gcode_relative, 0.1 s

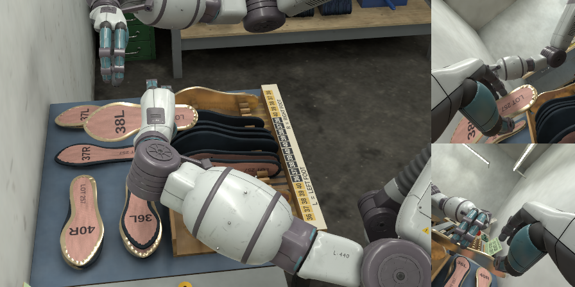R 784 -39 240, 4 71 -71, 0 71 71, 36, tips 21 29 153, 30 86 155, 5 87 155. L 695 25 173, 0 -73 -69, 2 69 -73, 50, tips 21 -20 153, 30 -89 154, 6 -91 154. Base. Camera 712 1062 993, -10 -75 -66, -99 12 1

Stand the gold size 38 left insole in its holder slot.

T1 G91 G1 X0.0 Y7.4 Z-10.1 A0.0 B0.5 C-1.0 S25.6
T1 M100 (thumb) 0.0 1.0 0.0
T1 M100 (index) 0.0 -1.0 0.0
T1 M100 (middle) 0.0 -1.0 0.0
T2 G91 G1 X0.0 Y0.0 Z0.0 A0.0 B0.0 C0.0 S35.3
